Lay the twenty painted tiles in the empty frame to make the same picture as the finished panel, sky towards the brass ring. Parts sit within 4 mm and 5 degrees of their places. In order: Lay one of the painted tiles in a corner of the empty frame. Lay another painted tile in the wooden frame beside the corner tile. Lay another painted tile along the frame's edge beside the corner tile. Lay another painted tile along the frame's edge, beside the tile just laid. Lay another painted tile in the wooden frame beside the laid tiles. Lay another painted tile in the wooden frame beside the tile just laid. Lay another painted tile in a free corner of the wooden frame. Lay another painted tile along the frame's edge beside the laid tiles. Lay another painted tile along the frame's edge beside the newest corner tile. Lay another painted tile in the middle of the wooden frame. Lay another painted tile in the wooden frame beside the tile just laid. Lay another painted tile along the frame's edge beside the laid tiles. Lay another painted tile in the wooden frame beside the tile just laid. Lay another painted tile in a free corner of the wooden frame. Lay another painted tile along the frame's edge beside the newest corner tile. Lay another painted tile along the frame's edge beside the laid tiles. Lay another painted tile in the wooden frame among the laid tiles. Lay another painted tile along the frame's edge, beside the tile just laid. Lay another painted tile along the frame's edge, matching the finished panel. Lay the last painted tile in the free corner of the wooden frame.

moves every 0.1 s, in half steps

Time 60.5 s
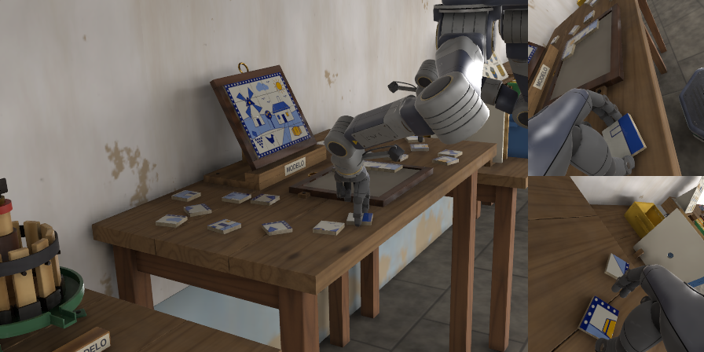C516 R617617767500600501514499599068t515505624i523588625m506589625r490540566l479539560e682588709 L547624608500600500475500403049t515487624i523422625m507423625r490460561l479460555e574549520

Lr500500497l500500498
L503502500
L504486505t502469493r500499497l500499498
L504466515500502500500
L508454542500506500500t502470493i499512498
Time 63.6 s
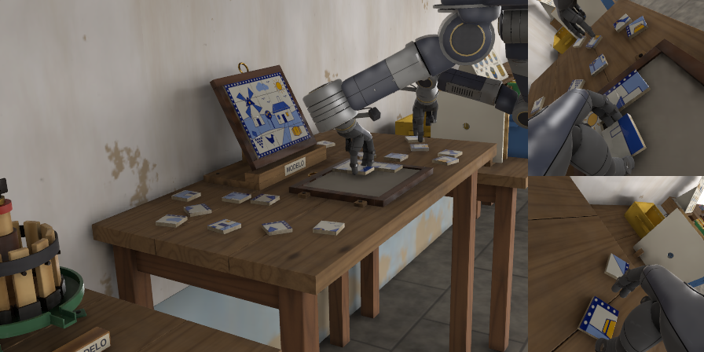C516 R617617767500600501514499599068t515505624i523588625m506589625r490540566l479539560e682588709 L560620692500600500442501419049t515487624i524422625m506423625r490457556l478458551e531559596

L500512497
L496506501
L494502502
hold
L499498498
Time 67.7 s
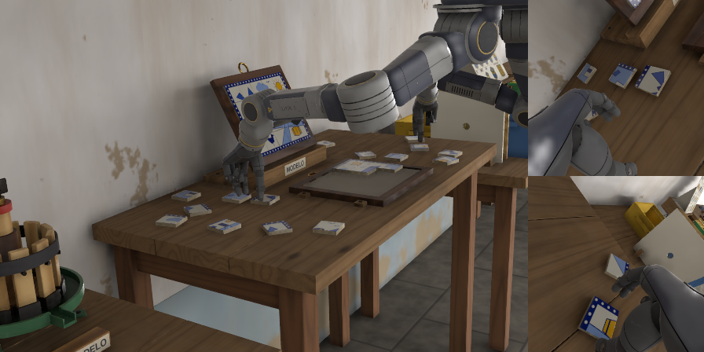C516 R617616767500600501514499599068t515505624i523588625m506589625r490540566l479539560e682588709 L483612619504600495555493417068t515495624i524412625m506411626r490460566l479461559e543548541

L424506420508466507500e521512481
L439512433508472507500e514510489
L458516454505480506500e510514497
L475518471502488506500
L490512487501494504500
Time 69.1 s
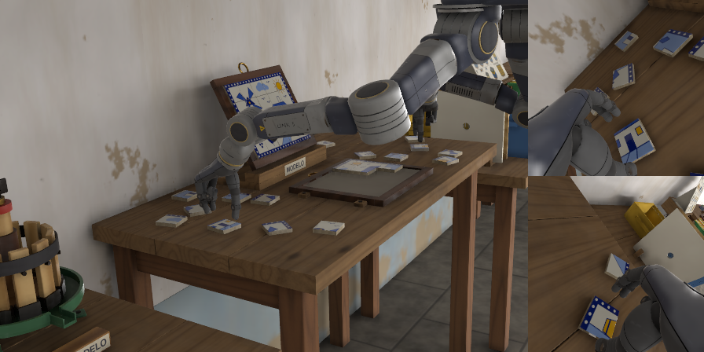C516 R616616767500600501514499599068t515505624i523588625m506589625r490540566l479539560e682588709 L470616606500600500572501430068t515495624i524412625m506411626r490460566l479461559e548552538

hold
hold
L503520500
L503540500
L503540500
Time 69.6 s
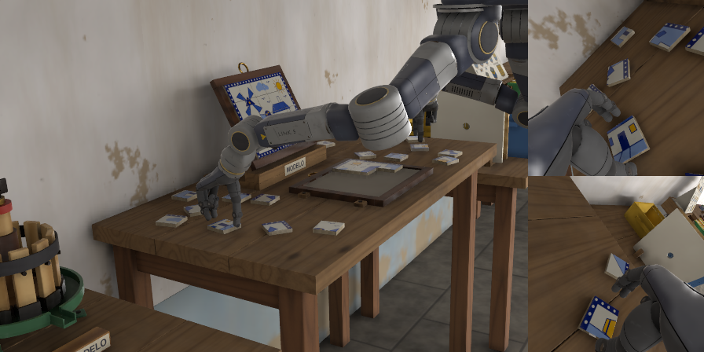C516 R617616767500600501514499599068t515505624i523588625m506589625r490540566l479539560e682588709 L470622606500600500572501430068t515495624i524412625m506411626r490460566l479461559e548555539

L502528499
L502516499
hold
hold
hold
Lt500495500i500504500m500504500
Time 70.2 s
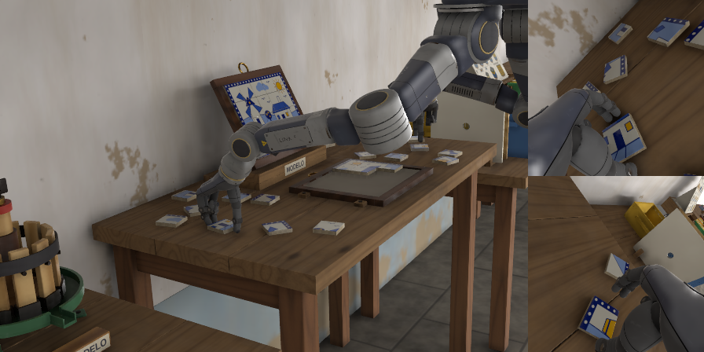C516 R617616767500600501514499599068t515505624i523588625m506589625r490540566l479539560e682588709 L470624606499600501572501430068t515495624i524412625m506412625r490460566l479461559e548557540

L503506498500498500500t500487500i500512500m500512500
Li500512500
Lt500487500i500505500m500507500
L501506502500502500500t500495500
Lt501490499i500505499m500504499r500500499
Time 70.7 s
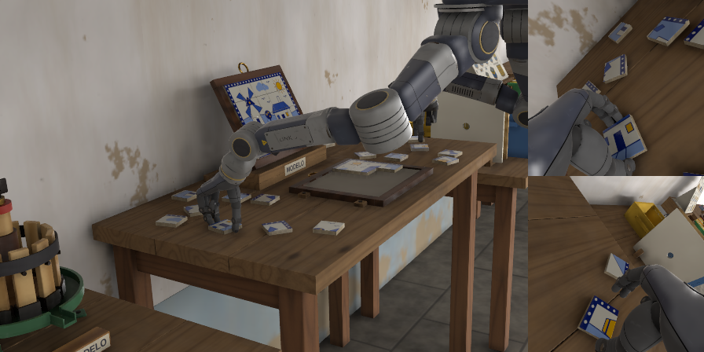C516 R617616767500600501514499599068t515505624i523588625m506589625r490540566l479539560e682588709 L470624606499600500572500430053t515490624i524422625m506422625r490460566l479461559e548557540

Lt502479498i499510499m500509498r500500497l501499498
Lt502470495i499514498m500513497
Lr500500497l501500497
Lt502469494i499515497m500514496r500500497l500500498
Lr500500497l500500498
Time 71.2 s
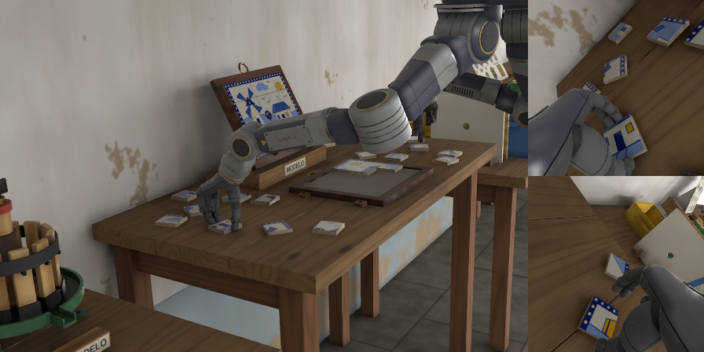C516 R617616767500600501514499599068t515505624i523588625m506589625r490540566l479539560e682588709 L470624606499600500572500430049t515488624i524424625m506424625r490460562l479461556e548557541

L504502499r500500497l500500498
L507486502e499488493
L513466507r500499497l500499498e499476486
L533454522500498500500
L558454538t503471494r500499498l500499498
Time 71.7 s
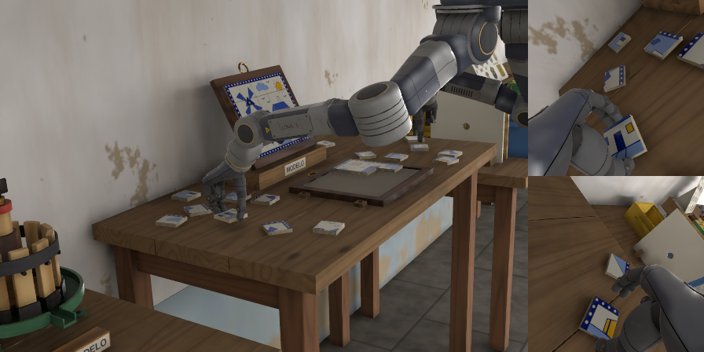C516 R616616767500600501515499599068t515505624i523588625m506589625r490540566l479539560e682588709 L475618610500600500572500431049t514488624i524424625m507424625r490459558l478460553e548553538

L579460555500496500500
L593472569500496500500t503472495i498514498m499513497r500499498l500499498
L600486574500496500500t503473495
L600496574502496499500i499513498r499499499e500526516
L600498574502494499500t502474496m500512497r499499499e494534525
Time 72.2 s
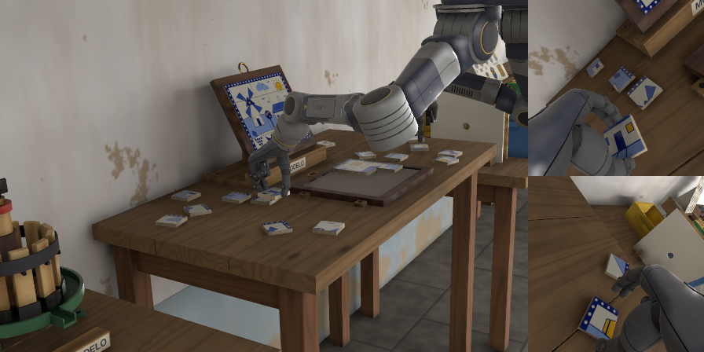C516 R617616767500600501514499599068t515505624i523588625m506589625r490540566l479539560e682588709 L501613629499600500575501434049t515488624i524424626m506424625r490458556l478459551e550555537

L600500574t501475496e491542537
L600500574500496500500t501476496i499512498m500511497r500499500e487546548
L598498573500496500500e483546559
L601500573500496500500t502477496e482548571
L601500573500496500500e482546583
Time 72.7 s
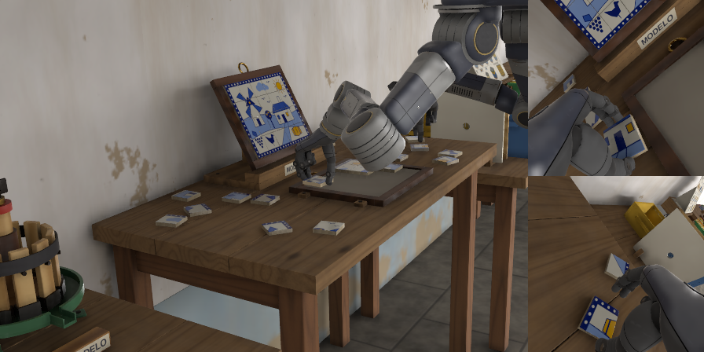C516 R617616767500600501515499599068t515505624i523588625m506589625r490540566l479539560e682588709 L529613650499600500578501437050t515488624i524424626m507424625r490457556l478458551e547568551

L598498573500496500500e485544594
L598498573500496500500e489542606
L600500571500496500500t501475496e495538613
L600500571500496500500e505534619
L598500573500496500500e516526623
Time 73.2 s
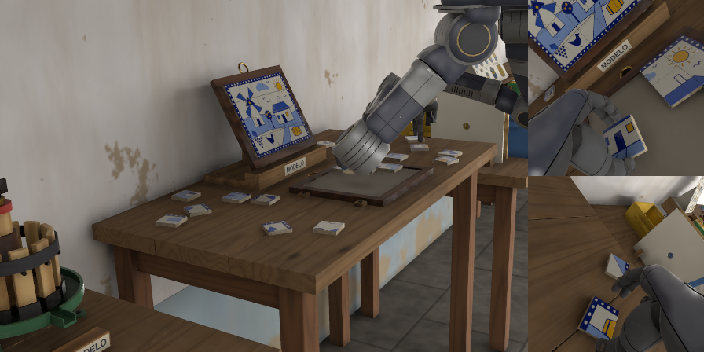C516 R617617767500600501515499599068t515505624i523588625m506589625r490540566l479539560e682588709 L556613670499600500580501440049t515488624i524424626m507424625r490457556l478458551e545579581

L597500571500496500500e523518622
L588506563502496499500e528510606
L577512552e529504584
L553516535
L532518521500500500500
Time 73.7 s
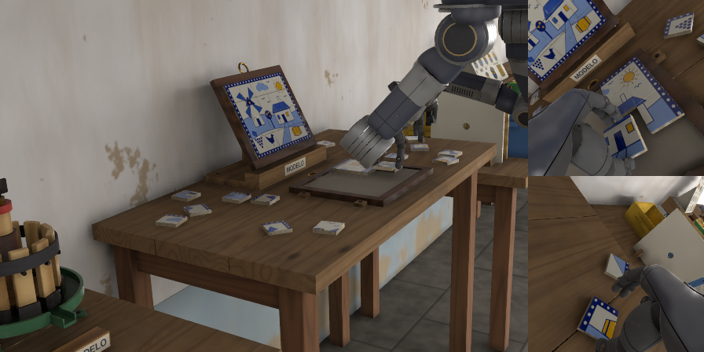C516 R617617767500600501514499599068t515505624i523588625m506589625r490540566l479539560e682588709 L576616685499600500582500443049t515488624i524424626m507424625r490457556l478458551e552582607

L515512509
hold
hold
hold
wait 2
L499500496
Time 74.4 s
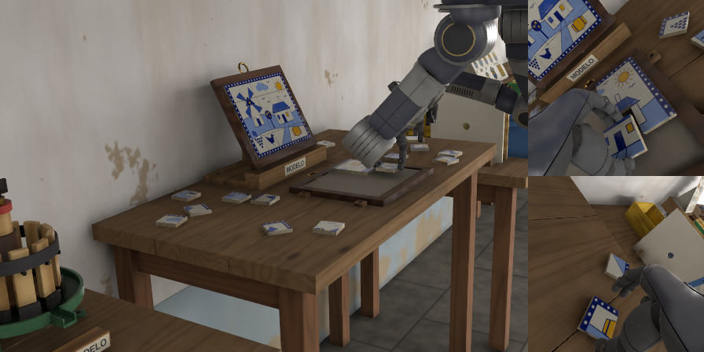C516 R617617767500600501514499599068t515505624i523588625m506589625r490540566l479539560e682588709 L577617686499600500582500443049t515488624i524424626m507424625r490457556l478458551e553582609

hold
hold
hold
R501520494499500498500 L500510497500498500500
R501540494 L499520496502496499500
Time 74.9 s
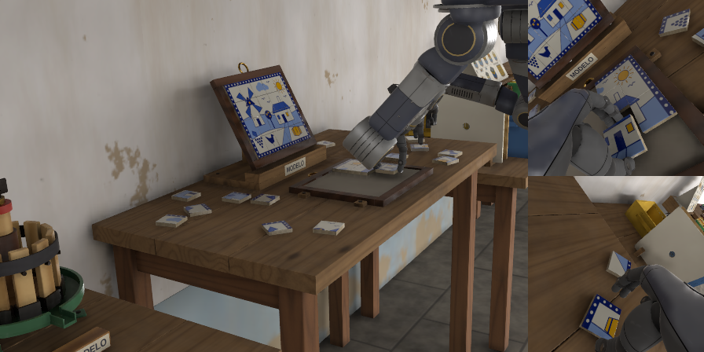C516 R617620767500600500514500599068t515505624i523588625m506589625r490540566l479539560e682589708 L577619685500600500583500444049t515488624i524424626m507424625r490457556l478458551e554583608

R501538494 L499518496
R502528496 L500512497501498502500
R500514497 L504506502
L507500505500500500500
R500504497
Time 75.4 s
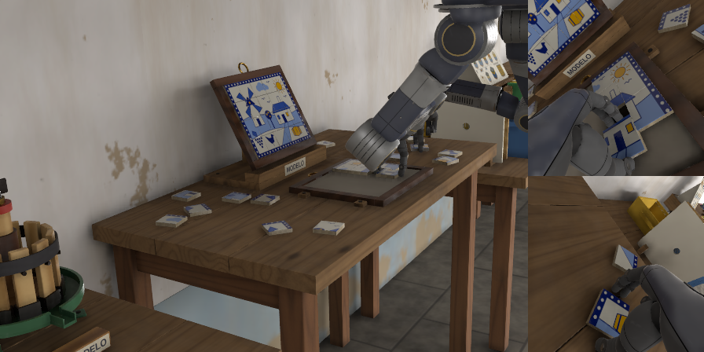C516 R617624766500600501515499599068t515506624i523588625m506588625r490540566l479539560e682590705 L578621686499600500583501445049t515488624i524424626m506424625r490457556l478458551e555584608

hold
hold
R500504497500498500500t500509500i500492500m500492500 Lt501487499i499506499m500506499
Rt500513500i500488500m500488500 Lt500501500i500501500m500501500
Ri500488500m500488500 L503498500502500503500t500501500i500498500m500499500
Rt501507500i500499500m500499500 L502496499505500509500t500502500i500497500m500497500
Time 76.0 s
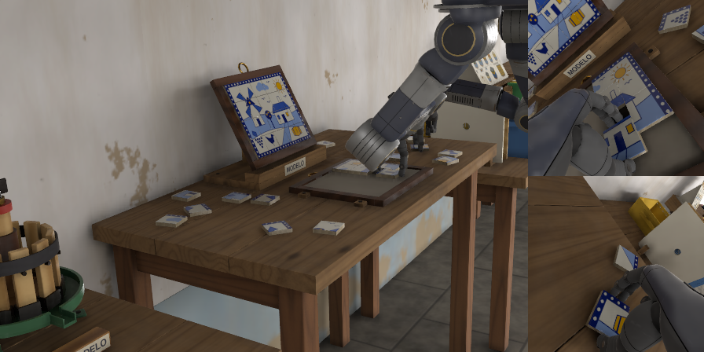C516 R617624766500600501514499599053t514511624i524579626m506579625r490540566l479539560e682590705 L577621686499600501583502445053t514491624i524423626m506423626r490457556l478458551e555584608

Rt501518498i499494499m500496499r500501498l500501498 L503492495510502515500t500502500i500496500m500496500
Rt502529495i499489498m500490497r500500497l501500497 L502490493513502520500t500506500i500491500m500491500r500501502l500501501e496496498
Rt503530494i499487498m500488497l501500497 L496492498511502517500t500505500i500490500m500491500r500500504l501502505
Rt503530494i499485498m500486497r500500497l501500497 L487496506507502512500t501502500i500493500r500501504l500501504
Ri499484497r500500497 L480498513r500503504l501502504
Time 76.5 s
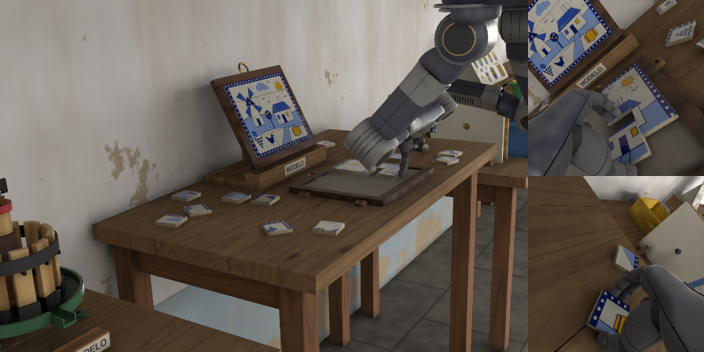C516 R617624766500600500514500599049t515514624i524578625m506578625r490540562l479539556e682590705 L576619686484598511581519444069t515496624i524412626m507412626r490458560l478460554e554583607

Rr500500497l500500498 L476498519r500502504l501501504
Rt502530493m499486496r500500497l500500498 L481500515t500498500r500501505l501500504
R500502497 L489500509
R502486496500498500500r499501498l500501498 L495500504
R499466493497490500500e508488517 L499496498r500500501l500500501
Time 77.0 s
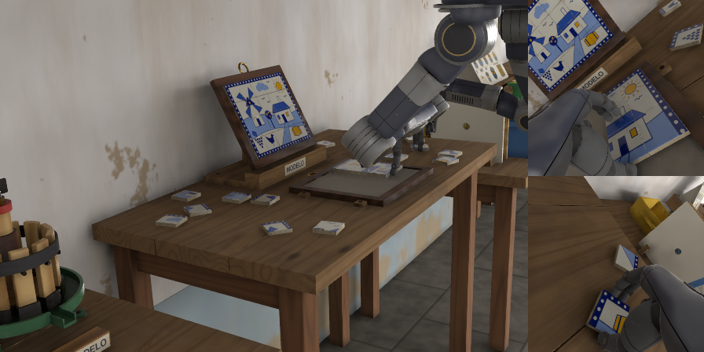C516 R617624766500600500513500599049t515514624i524578625m506578625r490540558l479540553e682590705 L572619690484598511581519444069t514496624i524411626m507412626r490460565l479461559e553582608

R498454484494474499500e519482521 L503484495
R495452471490458500500t502529494i499486498m500487497r500501499l500501499e527482514 L502470493
R490458459487440500500e534478511 L486464486498500494500
R487466452488426497500t502527495i499487498m500488497r500501499l500501499e540472515 L461468477493500488500
R485480448488420494500t502526495r500501499e538470516 L431484465492498486500e469488448
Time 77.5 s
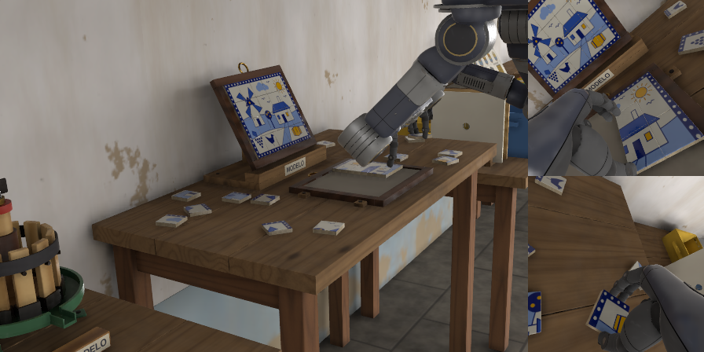C516 R615613758504600491467510594049t515514624i524578625m506578625r490541557l478541551e691584709 L568612687488599508582514444068t515495624i524411626m507412626r490460566l479461560e550581606

R485490448489420493500t502525495e529468518 L407498451492496486500e469488425
R483494447491420495500i499488498m499489497r500501499e525468521 L390504442492494486500e473488411
R485496446493420495500e518468526 L385504438492494486500e478486411
R485496446495420494500 L383502437494496492500e486484414
R485498446495420494500t502526495i498487498m500488497 L383500437499496498500e493482417
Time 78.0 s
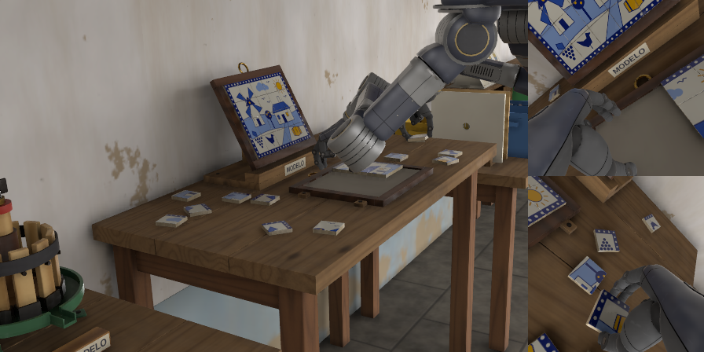C516 R611611743518598492412520543049t515514624i524578625m506578625r490543556l478542551e697575716 L538613672500600500585500447068t515495624i524411626m507412626r490460566l479461560e543577582

R487498444498420494500 L383498437501494502500e498482423
R487498444499420496500 L382498435501494502500e499480434
R488498443499420498500 L382498435500494500500e499478444
R489498445499420498500 L383500437500494500500e498476456
R491498446500420500500 L383498437501494502500e496474462
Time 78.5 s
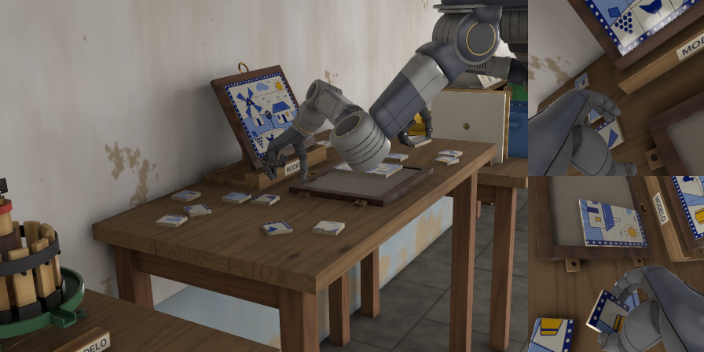C516 R607611729522597508408524469049t515514624i523578625m506578625r490543556l478542551e693568725 L505613655500600500587500452068t515495624i524411626m507412626r490460566l479461560e543571564

R491500446500420500500 L383498437498494501500e493474472
R492500445498420501500 L383498437498494501500e489474483
R492500445497420502500 L386500437501494502500e486474488
R492500448495420504500 L386500437501494502500e482472496
R492500448494422502500 L385498438501494502500e479472509
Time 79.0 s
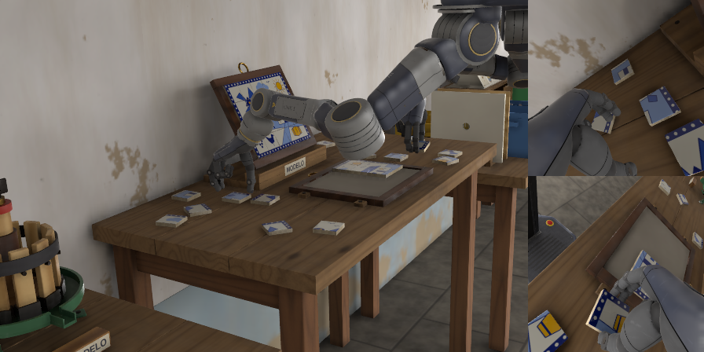C516 R603611714509598519456521413049t515514624i523578625m506578625r490543556l478542551e683564734 L472613637500600500590500456068t515495624i524411626m507412626r490460566l479461560e539563559

R491502451494422502500 L385496438501496502500e475472520
R491502451491420502500 L388498439500496500500e472472532
R491502451489420499500 L401502446498494501500e474474541
R491502451489420499500 L420508457500496503500e475480545
R490502452489420496500 L445516469
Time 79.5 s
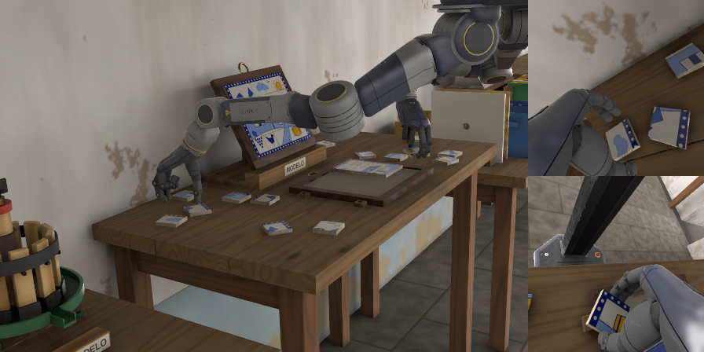C516 R600612700496599512530513406049t515514624i523578625m506578625r490543556l478542551e663561739 L443614622500600500592500460068t515495624i524411626m507412626r490460566l479461560e532556568

R491504453488422494500 L468518482498498501500
R491510459488432492500 L488512492
R493516465491444492500e415474496 L500504497
R496520475493460495500e433472497
R497520487496476495500
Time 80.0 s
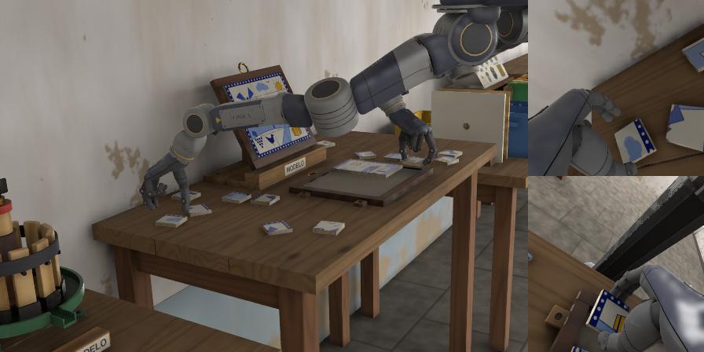C516 R597615689499600501579501439049t515514624i523578625m506578625r490543556l478542551e639557739 L438617619500600500592500461068t515495624i524411626m507412626r490460566l479461560e531555572

R501512494498488497500
R503504498
hold
hold
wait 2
L504498502
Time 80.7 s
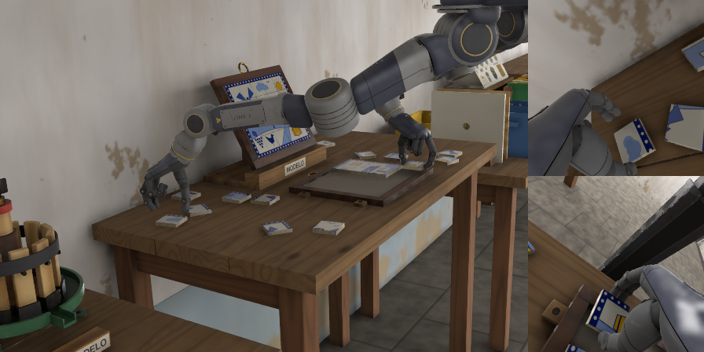C516 R597617688501600500582499443049t515514624i523578625m506578625r490543556l478542551e637557738 L438617619500600500592500461068t515495624i524411626m507412626r490460566l479461560e531555572

L505496503
hold
hold
hold
R501500504 L503518500501500502500
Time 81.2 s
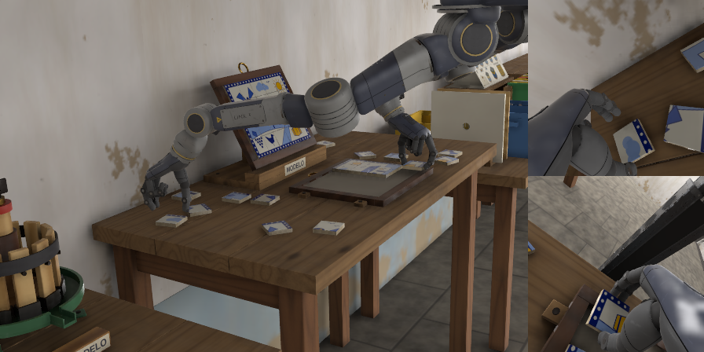C516 R597617688501600500582499443049t515514624i523578625m506578625r490543556l478542551e637558738 L438617620499600500592501461068t515495624i524411626m507412626r490460566l479461560e531555572

R498502507 L503538500
R499506506 L503540500
R501508502 L503528500
R503510500498500497500 L503514500
R503510500494500492500
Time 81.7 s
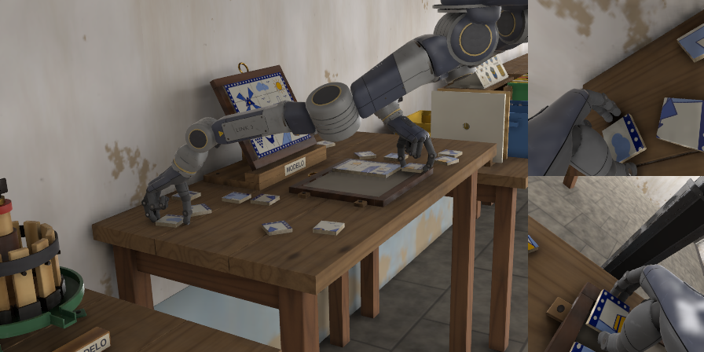C516 R597619689502600498582497443049t515514624i523578625m506578625r490543556l478542551e637558737 L438624620499600500592501461068t515495624i524411626m506412625r490460566l479461560e531558576

R500506500493500491500e485496497 L504504499
R498502501494500492500 L504504499502500499500
hold
R503500500499500498500 L504504499500500500500m500499500
hold
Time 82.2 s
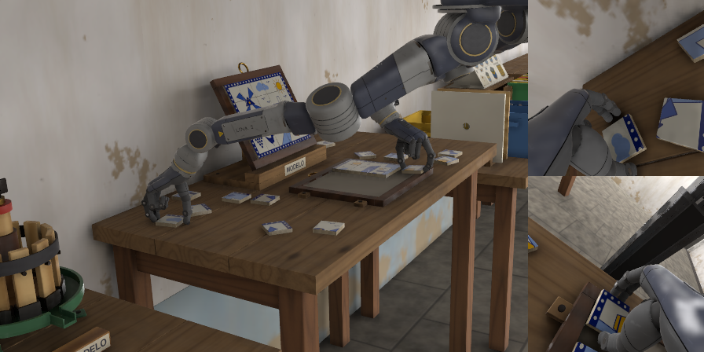C516 R597620689507600494582491443049t515514624i523578625m506578625r490543556l478542551e635558737 L438624620499600501592501461068t514495624i524411626m506412625r490460566l479461560e531559576

hold
R500498500 Lt501500500
hold
R500500500
hold
Lt502499501
hold
Lm500499501
Lt501499500i500499499
Rt500513498i500493499m500494498 L504506499t501491500i499503500m500505500r500500499l500500499
